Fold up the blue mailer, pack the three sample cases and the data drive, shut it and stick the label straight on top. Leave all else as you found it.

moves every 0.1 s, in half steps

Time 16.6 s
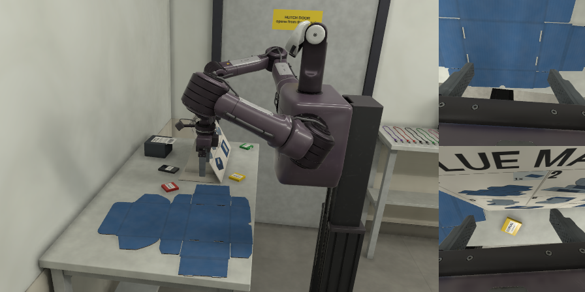C522 R493644624500600500509500600110e562560647 L490640536500600500509500600110e492557463

R504498497 L502498496
R504494497 L504494497
R503484499e495484497 L503484499e499488502
R501470498e495468497 L503472499e498472504
R502458496e495458497 L501460498e499462502
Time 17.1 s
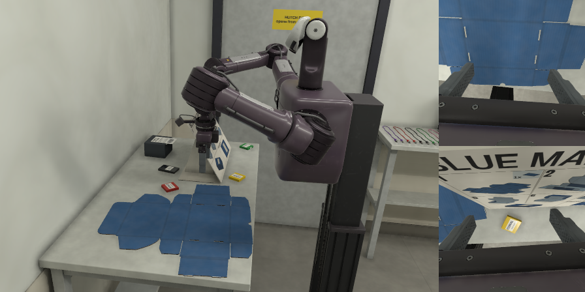C522 R493640624500600500509500600110e562557647 L490636536500600500509500600110e492554463

R504450497e497456496 L502450496e502458501
R504454497e496458498 L504454497e502460501
R503460499e496458498 L504460497e499462502
R503460499e495458497 L501462498e498462504
R503458499e496458498 L501460498e498462504
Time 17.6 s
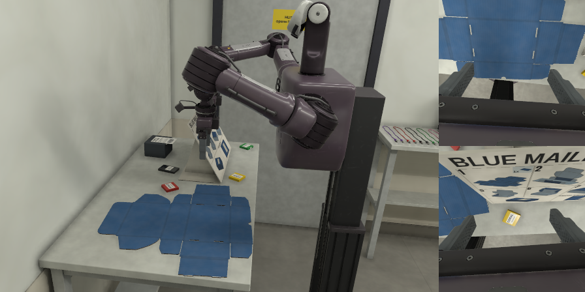C522 R493628624500600500509500600110e562546647 L490624536500600500509500600110e493542463

R504460497e496458498 L502460496e499462502
R504460497e495458497 L504460497e499462502
R504460497e494458499 L504462497e498462504
R502456496e494456499 L502458496e498460504
R501456498e495454497 L502458496e499458502
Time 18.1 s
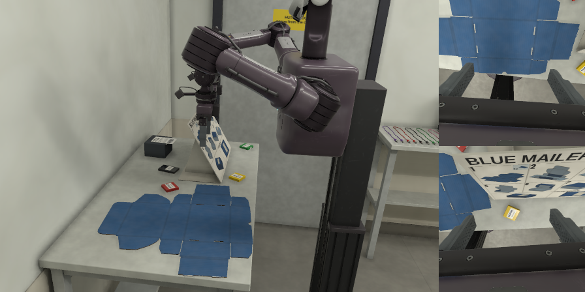C522 R493617624500600500509500600110e562535647 L490614536500600500509500600110e492531463

R503458499e496456498 L503458499e501460503
R504462497e496460498 L503464499e498464504
R504474497e493464501 L504474497e496470505
R504488497 L502488496
hold
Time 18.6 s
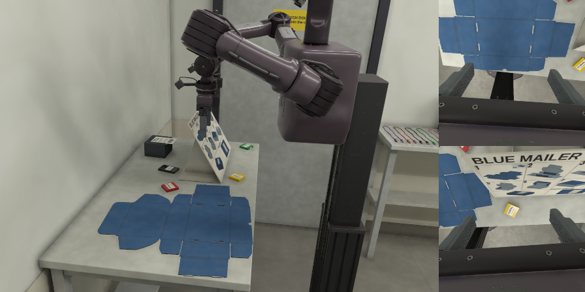C522 R493610624500600500509500600110e562526647 L490606536500600500509500600110e492522464

hold
hold
hold
hold
L504498497 B492498502
B477496505
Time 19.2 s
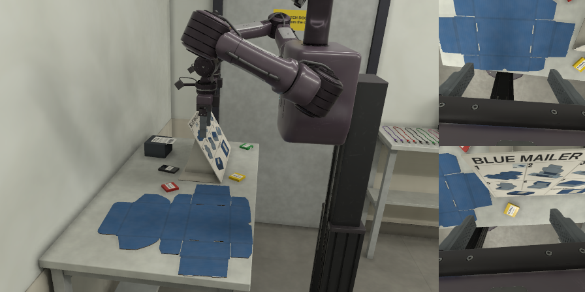C522 R493610624500600500509500600110e563526647 L490606536501600500509500600110e493522463

B463493509
B454491511
B452490511
R506496501 B457491510
B469494508
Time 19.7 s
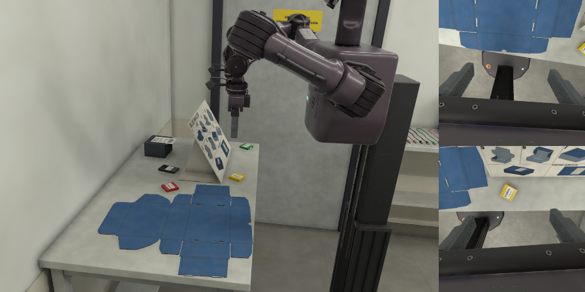C522 R516609624499600500505500600110e582526649 L517605536499600500505500600110e519522463

B486498504
hold
hold
hold
hold
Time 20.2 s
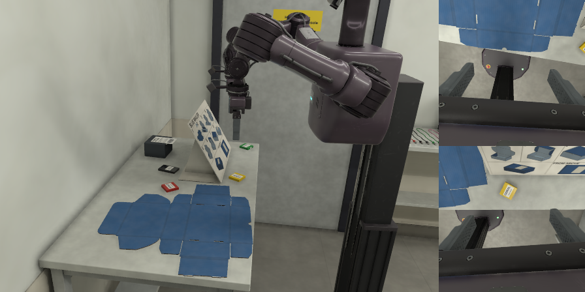C522 R515610623501600500504500600110e583525649 L516607535501600500504500600110e523523462

hold
hold
hold
hold
hold
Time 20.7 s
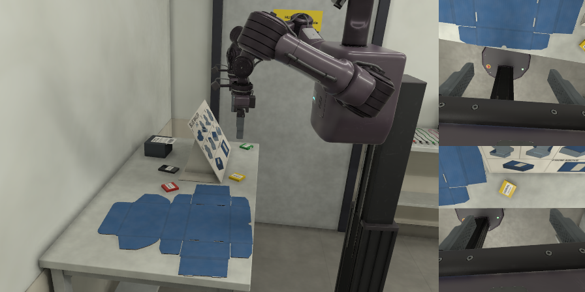C522 R517610624500600500504500600110e584526649 L518606535500600500504500600110e523522463

hold
hold
L507498499500496500500
L504500502502490501500
L499502502503484499500
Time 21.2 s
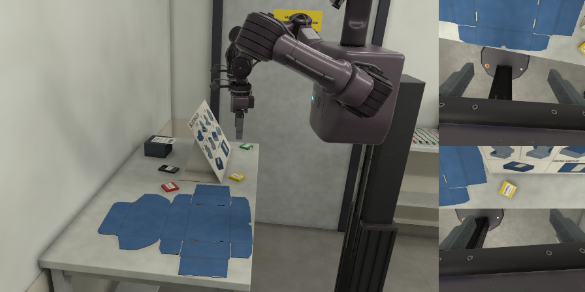C522 R517610624500600500504500600110e584526649 L518606536500600500501500600110e523523463

L495504502504480497500
L492504503505474498500
L493504505505468498500
L493506505506464496500
L492508507506458496500
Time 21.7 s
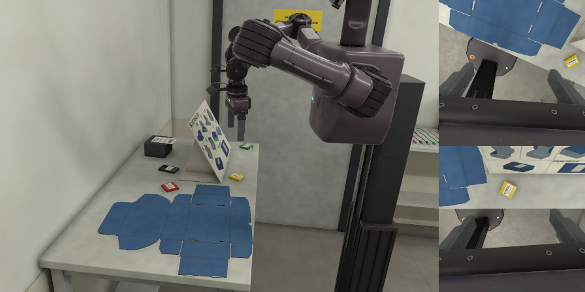C522 R516610623500600500504500600110e584526649 L515608537503600505473496596110e521527461

L489510508504452495500e494514499
L485510508505448494500e495514497
L483512507506444492500e494522495
L483514507507440490500e493526492
L481514507507436490500e493526492
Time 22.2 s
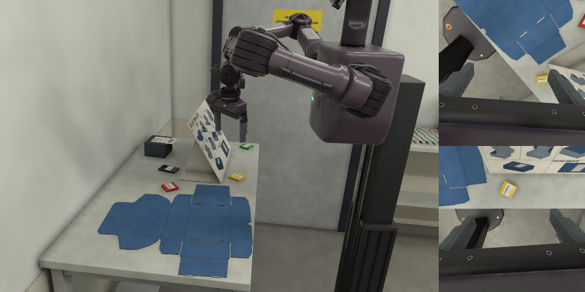C522 R516610624500600500504500600110e584526649 L510611540505599512429495570110e520532459

L480516506506432487500e493528492
L480518506506428487500e493532492
L478520505505426485500e494532490
L476522504504424482500e495530493
L475524501504422482500e495532491
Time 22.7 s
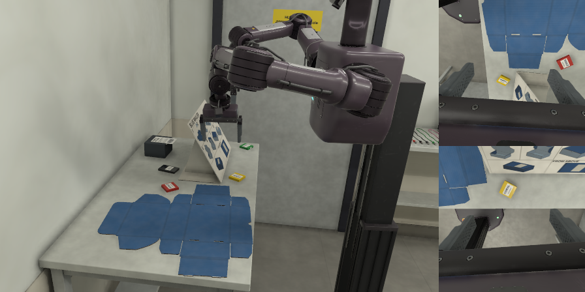C522 R516610623500600500504500600110e584526649 L504616542508598521401505514110e518540457

L474526499502420481500e495534491
L473528496503418479500e497534492
L472530493501416479500e498532490
L473532491500416478500e497536492
L474534490501416476500e498534490
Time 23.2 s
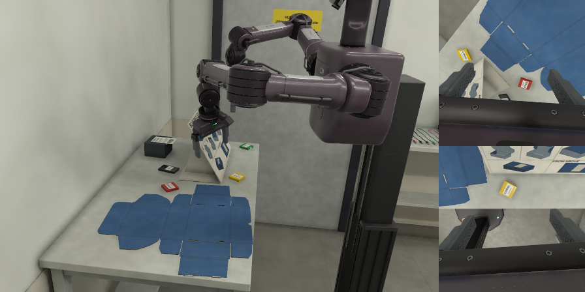C522 R516610623500600500504500600110e584526649 L495625542508595529429525435110e517550454

L475536488501416476500e498534490
L475538483501418476500e501534489
L477538482501420476500e499532493
L476538480499422475500e503532495
L479538479499424475500e502528496
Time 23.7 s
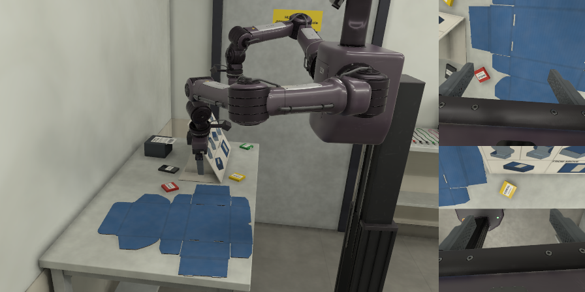C522 R516610623500600500504500600110e584526649 L488636538506594534503533406110e518558450

L482538478499426475500e506530492
L482538478498428477500e504528495
L484538477498432477500e508528493
L488538474499434479500e506526492
L490534475498438481500e504522495
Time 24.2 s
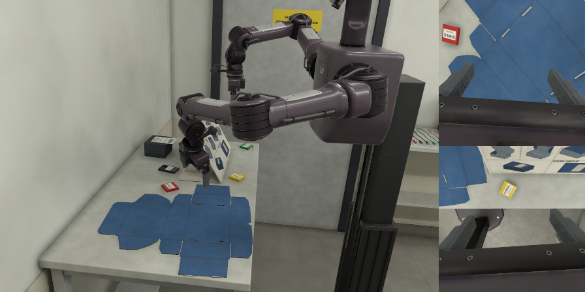C522 R516610623500600500504500600110e584526649 L482647533504593535569523431110e520566447

L490534475498444481500e505522498
L492532476500448482500e503520499
L495528478499454484500
L496526480498458486500
L495522482499464488500
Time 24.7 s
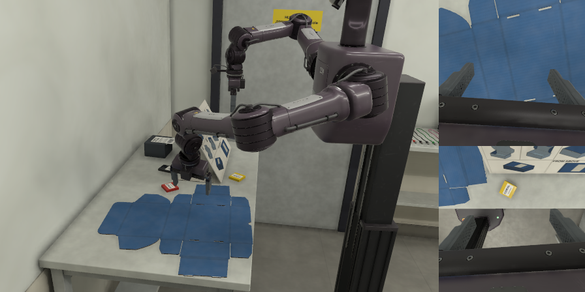C522 R516610623500600500504500600110e584526649 L480656527503594535596508471110e522572445

L497520483498468490500e501508503
L499516484497474492500
L502510487498480495500
L502508492500486496500
L501504494501492498500
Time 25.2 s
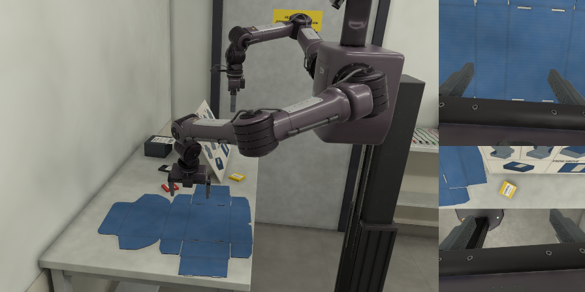C522 R516610623500600500504500600110e584526649 L479661524502594534600500494110e523574444

hold
hold
L503500499500500500500
hold
L504498497
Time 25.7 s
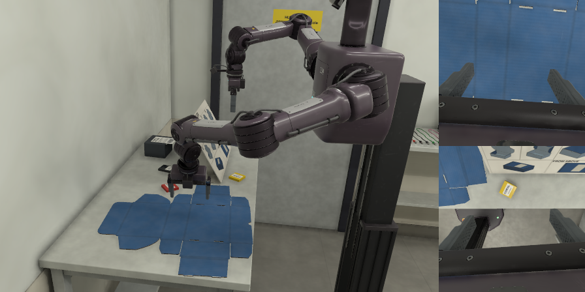C522 R516610623500600500504500600110e584526649 L479661524501594534600500496110e523575444

hold
R506500492496494503500 L502508496500500500470
R517504473484478506500e525506508 L501544498
R524508454467468509500e542510509 L503576499
R513508440449474509500e541532515 L505586498
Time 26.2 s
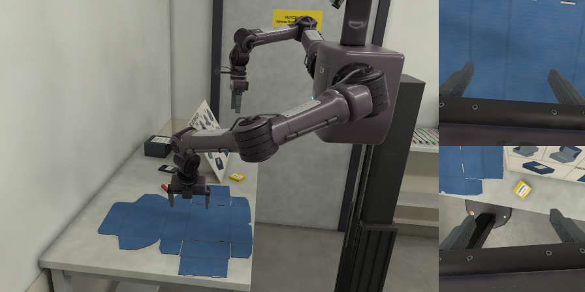C522 R519611616497598481487518598110e591529651 L479673523502594534600500495103e523578447

R503506435441484507500e528558520 L504582497
R497504445451492505500e515546514 L501570498
R495502455460496505500e506528505 L501552498
R495502451458498504500e504538506 L502538496
R494502439452498503500e499560511 L502524496
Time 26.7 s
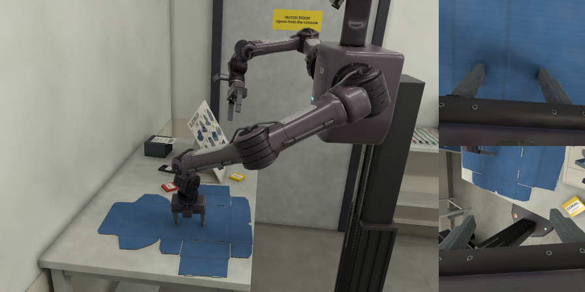C522 R517613601494579439479559578110e596541654 L478689523502594534600500496080e525586454

R488504423443498504500e489574508 L504510497
R483510410439500502500
R478516403443500499500
R477520400450496498500
R480524399463494498500e449626471
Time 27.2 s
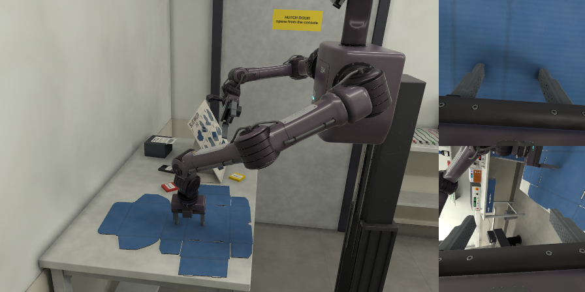C522 R511616579495541409477588541110e590570654 L478689523501594534600500496080e525586454

R482530398478490496500e439600462
R487540398490484497500
R491550398504476500500 L504508497
R498560399520468505500
R505568402530462512500e385514434
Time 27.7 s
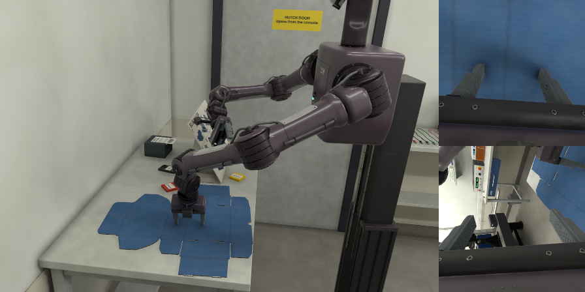C522 R508631549517540410469589533110e568591640 L478689523501594534600500496080e525587454

R515576409541454520500e382476437
R524580423548450530500e383456435
R528580438551448538500e401458430
R530576448551450542500e413460423
R529570458545452544500e430466424
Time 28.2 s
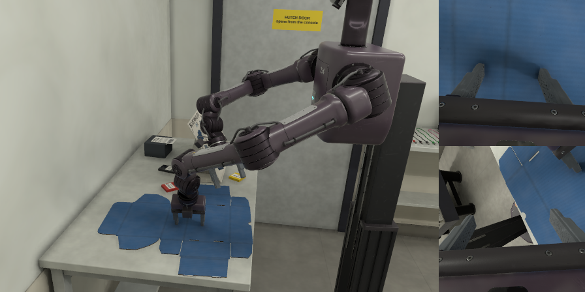C522 R514653530532581451426554541110e539582622 L478689523502594534600500496080e525587454

R527564466540452546500
R527558471539452548500
R526556473539454548500
R527554471537452547500e459478392
R521554475533458542500e469480390
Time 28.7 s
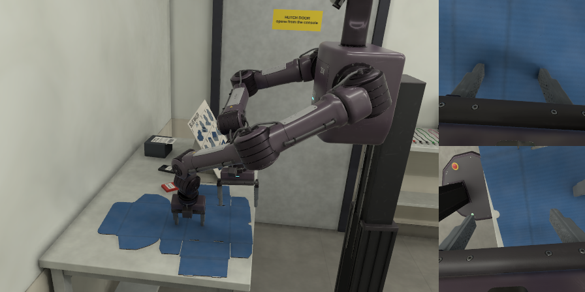C522 R521670522503600495401503510110e526578597 L478689523501594535600500496080e525587454

R511556487519476525500e490504429
R505558498
R502558505
R503552504
R500528500
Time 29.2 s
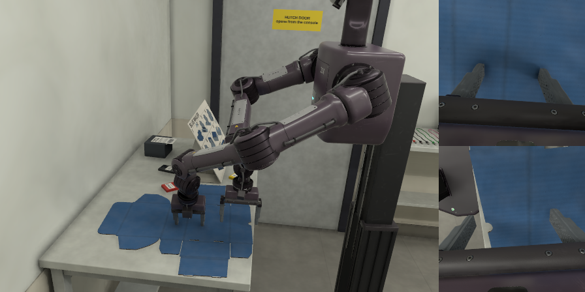C522 R521685521497600500400497504110e526583587 L478689523501594535600500496080e525587454

hold
hold
hold
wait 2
R504498502
hold
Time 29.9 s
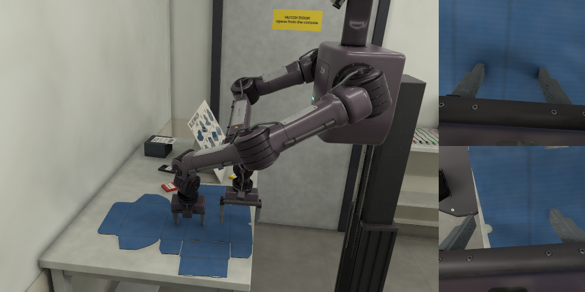C522 R521685521497600500400497504110e527583587 L478689523501594535600500496080e525587454

hold
R499514502 L504514497
R496526500 L504518497
R496524500
R490514502
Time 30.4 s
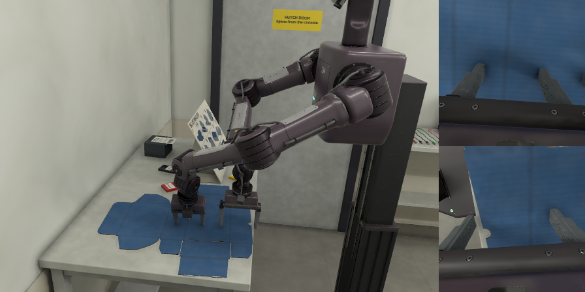C522 R521689521497600500400497504110e527585586 L478689523501594535600500496080e525587455

R488508501
R488504501
R491496500
R493490501
R503490499
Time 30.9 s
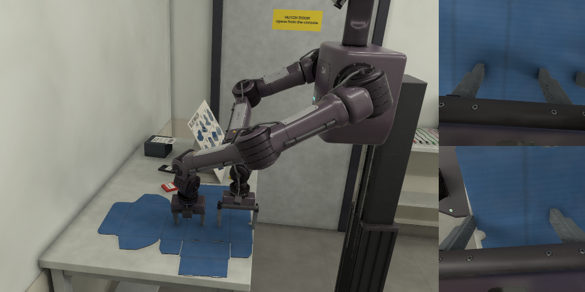C522 R519689521497600500400497504110e527585586 L478689523502594535600500496080e525587455

R511496501
R511504501
R504510502
R488508501
R479502501
